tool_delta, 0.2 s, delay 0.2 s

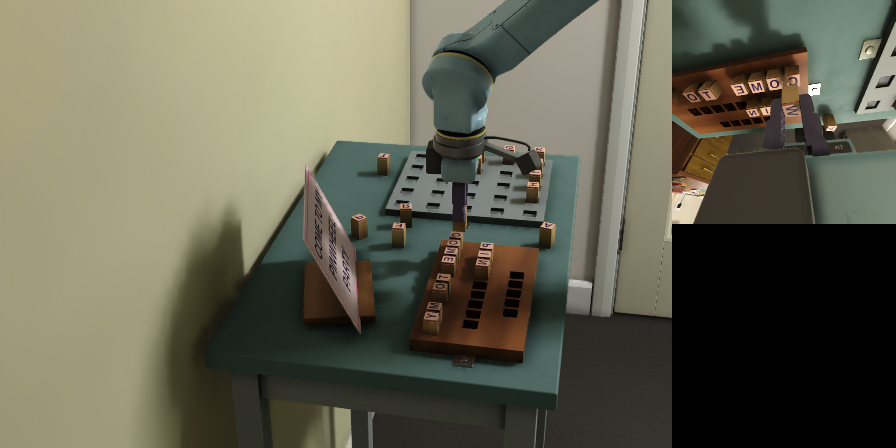R 143 615 1196, 1 100 0, 21 0 98, 16. Camera 1516, -2 47 89, 100 4 0

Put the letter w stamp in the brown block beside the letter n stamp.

R480463500500500439490
